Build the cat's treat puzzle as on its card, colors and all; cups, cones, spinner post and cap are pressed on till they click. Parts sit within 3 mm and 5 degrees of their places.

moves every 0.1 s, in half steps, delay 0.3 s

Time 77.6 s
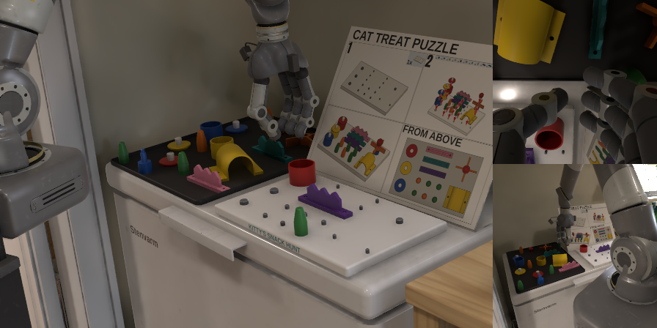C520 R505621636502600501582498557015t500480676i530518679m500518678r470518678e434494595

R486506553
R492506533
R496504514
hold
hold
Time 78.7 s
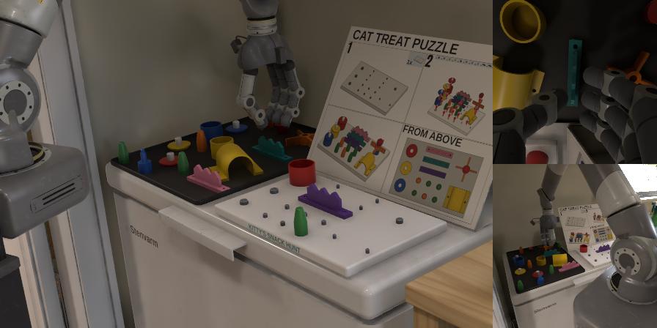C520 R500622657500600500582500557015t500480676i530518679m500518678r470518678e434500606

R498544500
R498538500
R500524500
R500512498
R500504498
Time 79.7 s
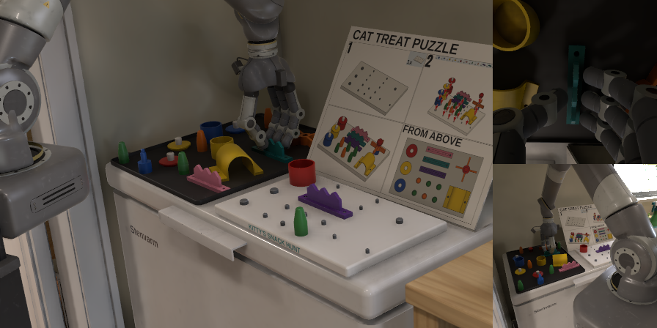C520 R500633657500600500582500557015t500480676i530518679m500518678r470518678e437504610

Rt500506499i500494499m500495500r500494499
Rt500501499i500499499m500495500r500499499
Rt500503498i500498499m500499499r500499499
Rt500506498i500497499m500499499r500498499
hold
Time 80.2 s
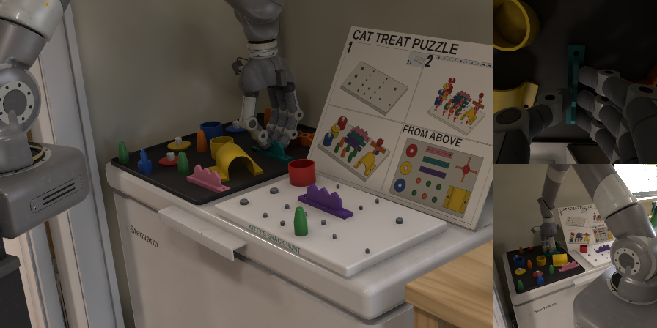C520 R500633657500600500582500557002t500486677i530511679m500511679r470511679e437504610

Rt500506498
Rr500497499
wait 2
R500482500
R500460498
R503434488
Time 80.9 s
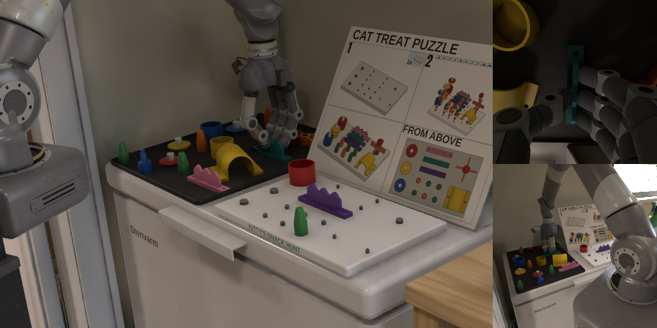C520 R500633657500600500582500557002t500486676i530511679m500512678r470512678e437504610

R509424475
R523442444
R532470413
R538490400
R538498398
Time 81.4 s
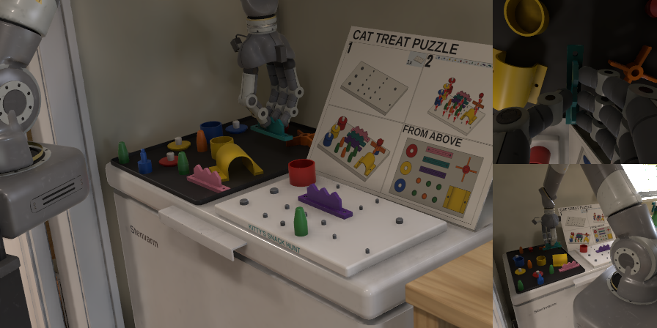C520 R501619653500600501582499557002t500486676i530511679m500512678r470512678e433499604

R538500398
R538498398498498500500
R538500398
R538500400
R538500398
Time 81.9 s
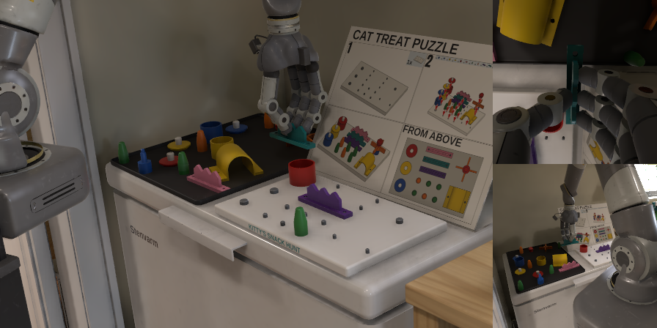C520 R511617625500600500582500557002t500486676i530511679m500512678r470512678e435494593

R538500396
R538500398
R538504402
R532520415
R524538434
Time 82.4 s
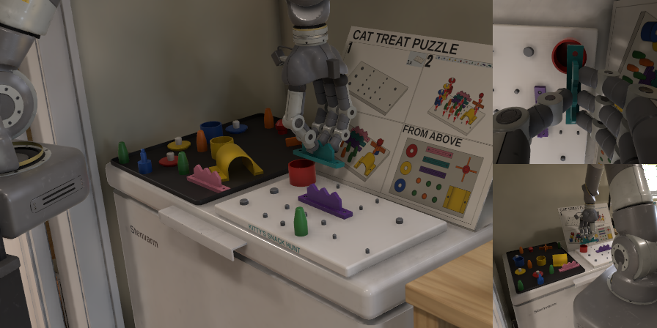C520 R522617597500600500581500558002t500486676i530511679m500512678r470512678e440493583

R512542463
R504534486
R500518498
hold
hold
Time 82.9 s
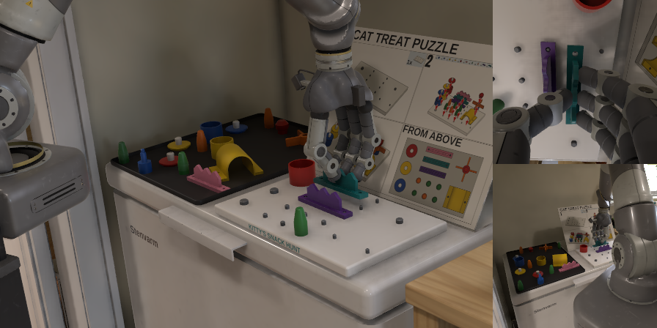C520 R528624579500600500581500558002t500486676i530511679m500512678r470512678e448497577

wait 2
R500504502
R500508502500498500500
R500508502
R500506500
R500506500
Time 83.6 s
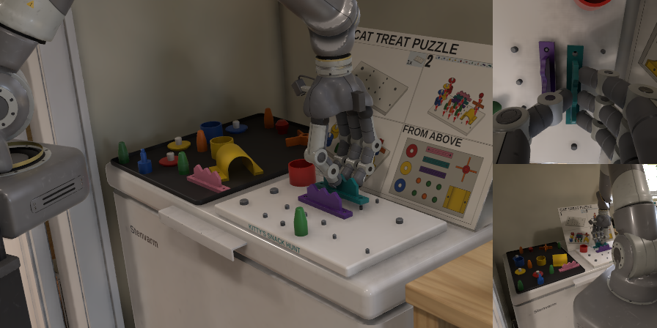C520 R528626579500600500581500558002t500486676i530511679m500512678r470512678e449498578

R500508500
R498508500
R498506500
R498504500
R498504500
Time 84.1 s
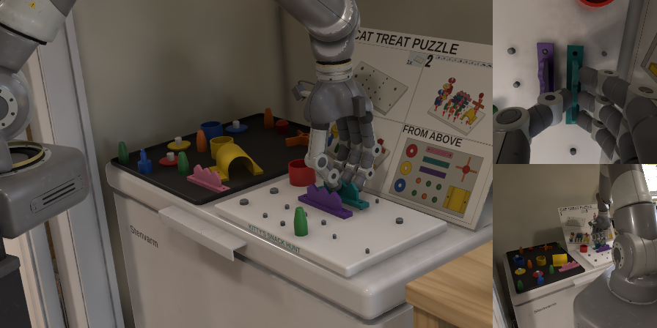C520 R528628580500600500581500559002t500486676i530511679m500512678r470512678e450499578

hold
R500502500
hold
hold
Rt500502499i500498499r500498499
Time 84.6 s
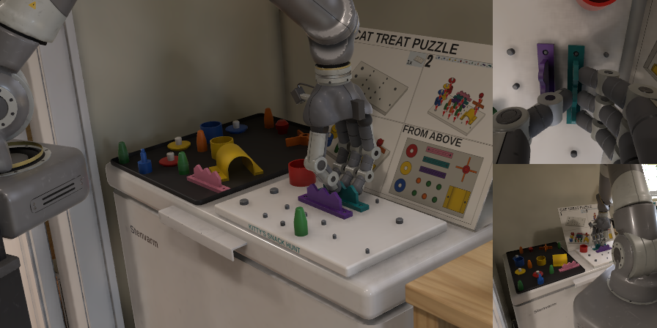C520 R528629579500600500581500559002t500486676i530511679m500512678r470512678e450499578

Rt500499500i500499500m500499500r500499500
Rt500499500i500502500m500502500r500502500
Rt500498500i500503500m500503500r500503500
Rt500497500i500505500m500505500r500505500
Rt500497500
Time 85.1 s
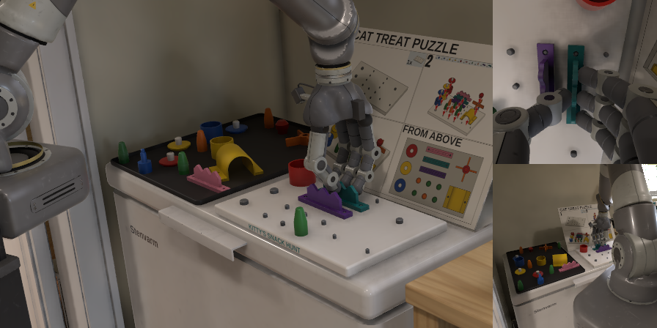C520 R528629580500600500581500559003t500485677i530511679m500512678r470512678e450499578

Ri500503500m500502500r500502500
hold
hold
hold
hold
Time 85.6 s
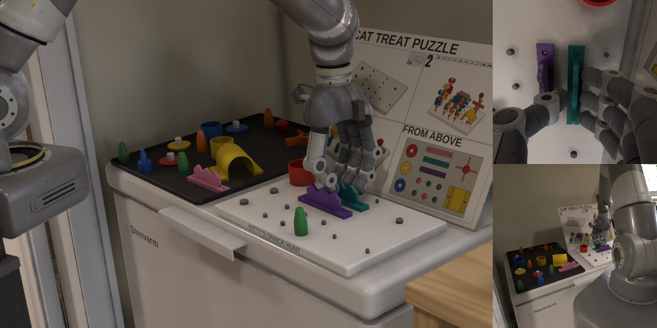C520 R528630580500600500581500559011t500482677i530516679m500516678r470517678e451499578

hold
R498482504
R493466511500502500500t500496500i500503500m500503500r500503500
R479460526500504500500t500488500i500511500m500511500r500511500
R465468540500508500500t500481500i500519500m500519500r500519500
R460478550500508500500t500475499i500520500m500525500r500525500
R458488553500508502500t500480499i500519499m500520500r500520500
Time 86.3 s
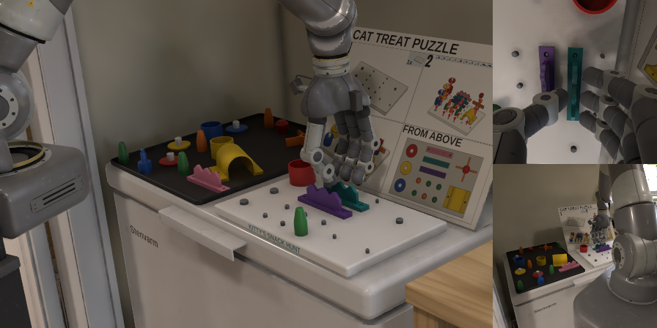C520 R527625581500600500581500558014t500480677i530518679m500518678r470518678e448497578

R455496555500510502500
R455498557500510500500
R455500555500508500500i500503500
R455500555502508500500
R455500555502508502500
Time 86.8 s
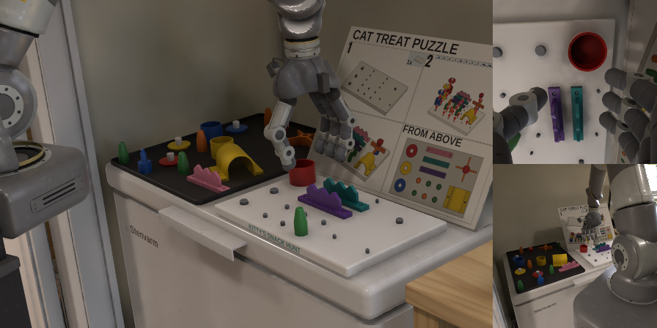C520 R515621596500600500586500551067t500454676i530544678m500545678r470545678e438492582

R455498555500508502500
R453500555500508500500
R455500555500508500500
R455500555500510500500
R455500555500510500500
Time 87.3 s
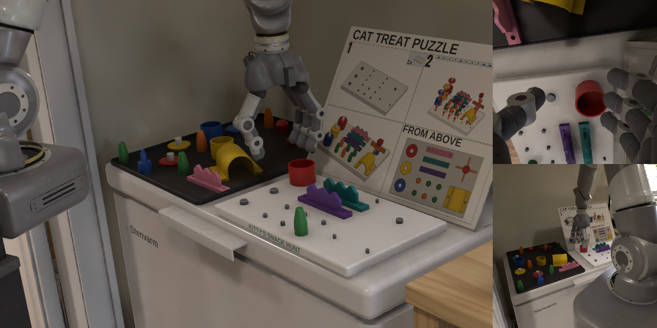C520 R503621611500600500590500544069t500452676i530545678m500545678r470546678e431489586

R455500555500508500500
R455500555502508502500
R455502555502508502500
R458502551500508500500
R465504540500506500500
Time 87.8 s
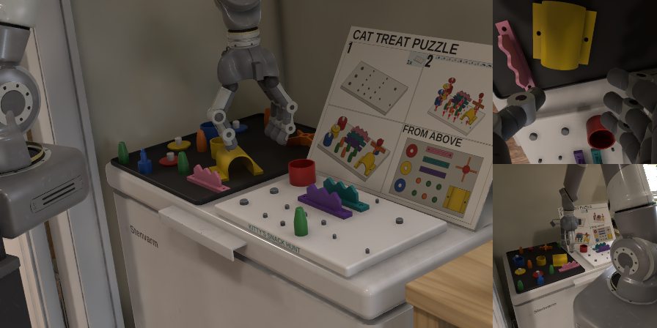C520 R491621626500600500593500536069t500452676i530545678m500545678r470546678e424488590

R476506529500504500500
R488506515
hold
hold
hold
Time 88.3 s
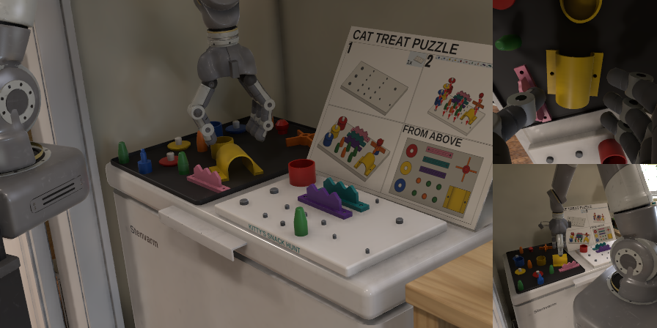C520 R481622638500600500595500530069t500452676i530545678m500545678r470546678e421488594

R500516502
R498532502
R498548502
R500556502
R500548500
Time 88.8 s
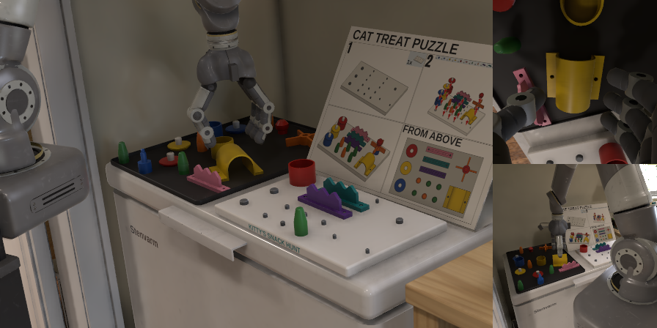C520 R481624638500600500595500530069t500452676i530545678m500545678r470546678e421489594

R500532498
R500516498
hold
hold
Rt500504500i500496500m500496500r500496500
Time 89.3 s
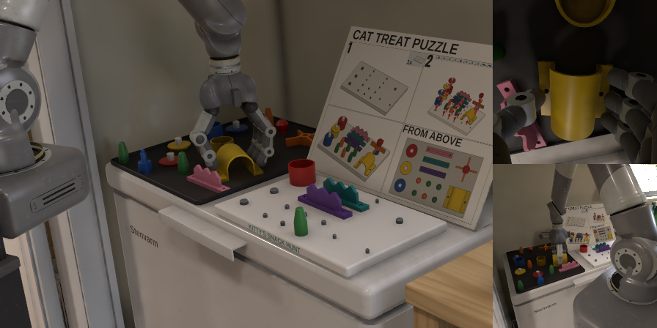C520 R481636638500600500595500530070t500452676i530545678m500545678r470546678e426493600

Rt500505500i500495500m500495500r500495500
Rt500505500i500495500m500495500r500495500
Rt500505500i500495500m500495500r500495500
Rt500505500i500495500m500495500r500495500
Rt500501500i500499500m500499500r500499500
Rt500504499i500498499m500498499r500498499
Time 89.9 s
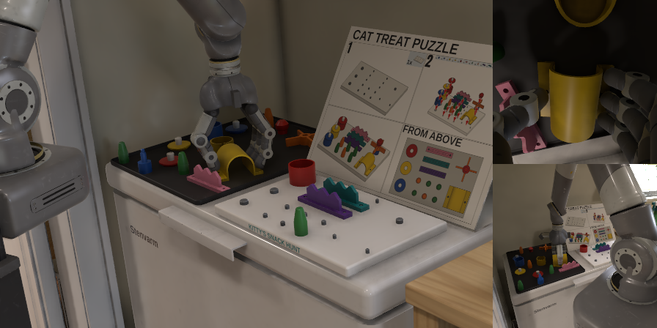C520 R481636638500600500595500530061t500457676i530541678m500541678r470541678e427493601

Rt500506499i500497499m500497499r500497499
hold
Rt500506499i500497500m500497500r500497500
hold
hold
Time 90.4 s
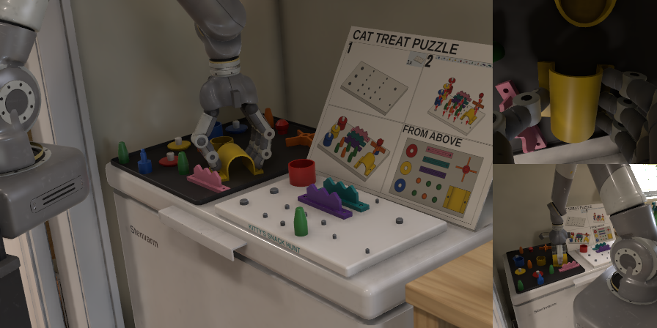C520 R481636638500600500595500530054t500460676i530538678m500538678r470538678e427493601

R500482500
R500460498500502500500
R503436490500508500500
R511424477500514500500
R522428452500520502500
R533442427500528502500
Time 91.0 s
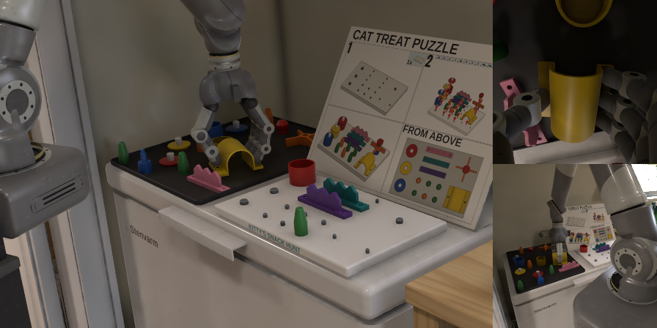C520 R481632638500600500596500530054t500460676i530538678m500538678r470538678e425492598

R540466414500532500500
R543488406500532500500
R543498404498532502500
R546500403498532502500
R546500403500532500500
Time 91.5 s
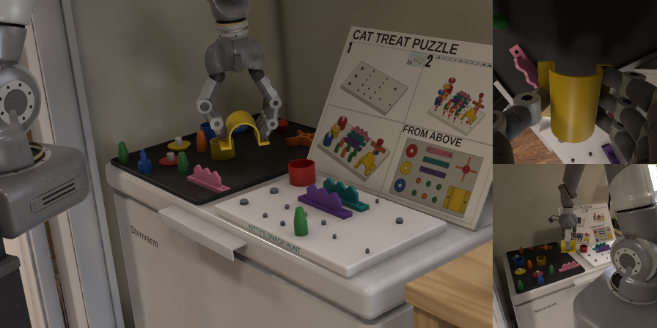C520 R488615623500600501600500508054t500460676i530538678m500538678r470538678e419485586

R543500404500532500500
R544500402498532500500
R545500405498532500500
R545500405498532500500
R544500402498530498500
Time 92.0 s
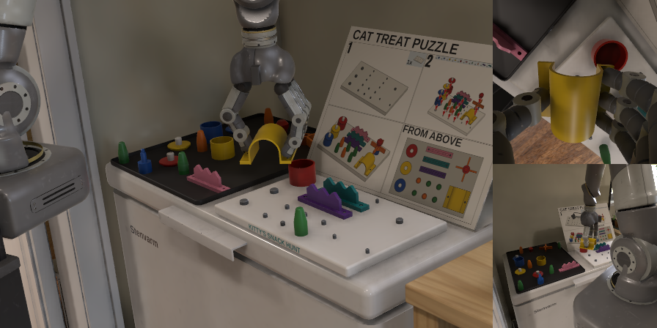C520 R500615596499600501597501477054t500460676i530538678m500538678r470538678e424485581

R543500404500530498500
R543500404500532500500
R546500403498532500500
R546502403498532500500
R543508404500532498500
